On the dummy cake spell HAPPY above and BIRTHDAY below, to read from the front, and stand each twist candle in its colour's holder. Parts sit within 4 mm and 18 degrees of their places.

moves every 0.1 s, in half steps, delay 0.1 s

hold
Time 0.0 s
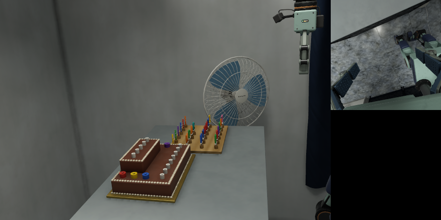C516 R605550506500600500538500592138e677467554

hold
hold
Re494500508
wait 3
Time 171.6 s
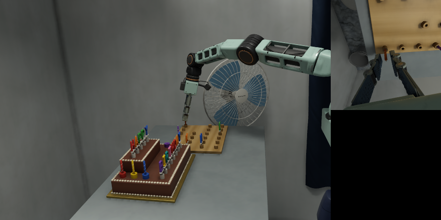C516 R515620635476597502494501400024e579537561

hold
hold
R500498500500500500476
hold
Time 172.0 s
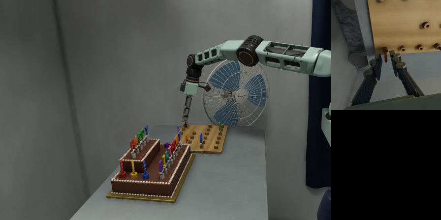C516 R515621635476597502494500400024e579538561

hold
hold
hold
hold
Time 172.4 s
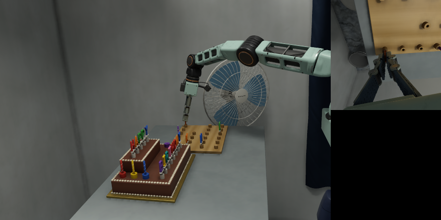C516 R515621635476597502494500400005e579539562

R500496500
R500480500
R499464494
R489456469500498500500e481458471
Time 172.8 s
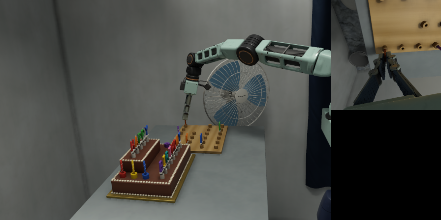C516 R515617635476597502494500400005e579536561

R477458441
R467468418500496498500
R463478409500494498500
R463486409
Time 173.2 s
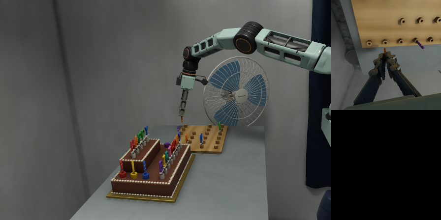C516 R510611622476597501497500400005e574525551

R463488403500496500500
R462486403500494500500
R463486407
R463486405498496498500
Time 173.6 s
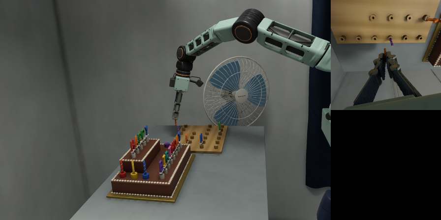C516 R501608601475597501500501400005e570514536

R463488407500494498500
R461486405500494500500
R461486405498494500500e491484441
R463486407498496500500
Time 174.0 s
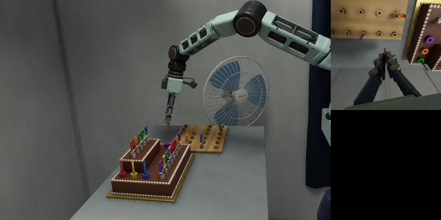C516 R492604578476597499505501400005e567507519

R463488407500496500500
R466488410500496500500
R470492422500496500500
R476500437498496500500
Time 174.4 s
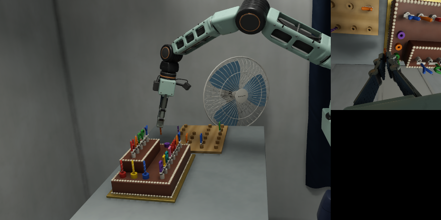C516 R485602560476597499507501400005e567505510

R480506450
R487514472
R494520489500498500500
R500514498
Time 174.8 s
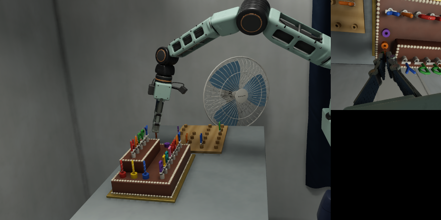C516 R481604552476597498509500400005e566505505

hold
hold
R500500500
hold
R502504502
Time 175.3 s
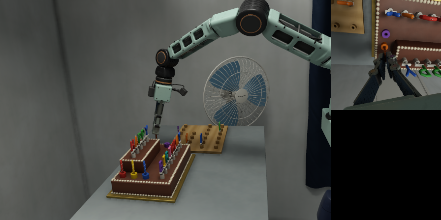C516 R482605551476597498509500400005e565506505

R502508502
R500510502
R500510500
R500510500
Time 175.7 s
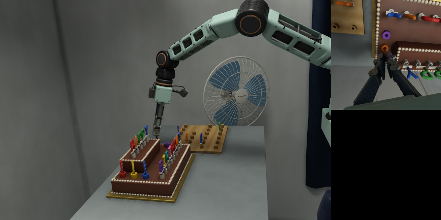C516 R482607552476597498509500400005e565507505

R500510500
R500512500
R500514500
R500514500
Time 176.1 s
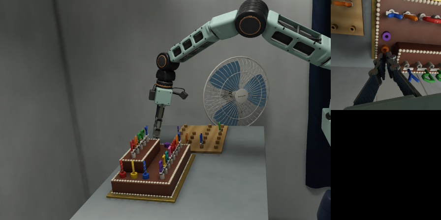C516 R482609552476597498509500400005e565507505

R500514500
R500512500
hold
hold
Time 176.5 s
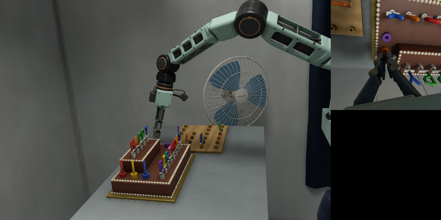C516 R482610552476597498509500400005e564508506

R500500500
hold
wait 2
R500500500500500500512
hold
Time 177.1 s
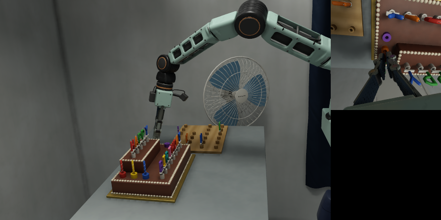C516 R482610552476597498509500400005e564508506

hold
hold
hold
R500480500
